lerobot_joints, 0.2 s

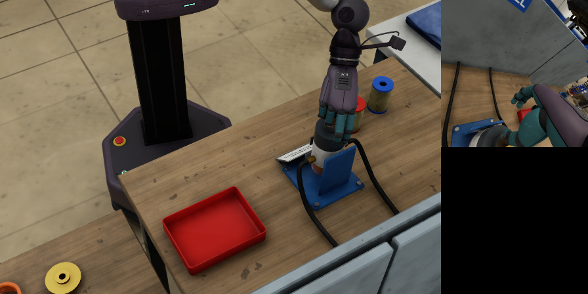R joints -34 56 1 52 -38 56 73, 687 326 247, 0 0 -100, 93 -37 0, 51, tips 14 19 124, 24 84 126, 6 84 125, -10 40 66, -21 39 60. Torso joints 750. Camera 1494 -101 1238, -63 12 -77, 22 98 -2
{"j1.pos": -34.2, "j2.pos": 55.7, "j3.pos": 0.6, "j4.pos": 52.1, "j5.pos": -37.8, "j6.pos": 55.9, "j7.pos": 73.2, "grip.pos": 53, "thumb_x.pos": 13.7, "thumb_y.pos": 18.6, "thumb_z.pos": 123.8, "index_x.pos": 23.5, "index_y.pos": 84.1, "index_z.pos": 125.6, "middle_x.pos": 6.3, "middle_y.pos": 84.1, "middle_z.pos": 125.1, "ring_x.pos": -9.8, "ring_y.pos": 39.9, "ring_z.pos": 66.4, "little_x.pos": -20.8, "little_y.pos": 38.9, "little_z.pos": 59.6, "t1.pos": 750.2}

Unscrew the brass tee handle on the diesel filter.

{"j1.pos": -35.5, "j2.pos": 50.7, "j3.pos": -0.6, "j4.pos": 61.5, "j5.pos": -38.7, "j6.pos": 52.6, "j7.pos": 76.9, "grip.pos": 60, "thumb_x.pos": 18.7, "thumb_y.pos": 10.6, "thumb_z.pos": 124.8, "index_x.pos": 23.5, "index_y.pos": 83.5, "index_z.pos": 125.6, "middle_x.pos": 6.3, "middle_y.pos": 83.6, "middle_z.pos": 125.1, "ring_x.pos": -9.9, "ring_y.pos": 40.0, "ring_z.pos": 66.8, "little_x.pos": -20.6, "little_y.pos": 38.9, "little_z.pos": 59.4, "t1.pos": 750.1}
